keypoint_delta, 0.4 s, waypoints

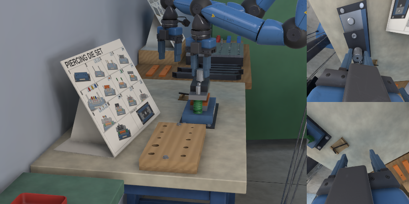R 63 356 1844, 0 100 0, -75 0 66, 70. L 162 360 1574, 2 100 4, -84 0 54, 34. Base. Camera 513, 0 28 96, 100 1 0

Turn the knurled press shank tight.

R500500500 L504500500485499449494499549 B500500500
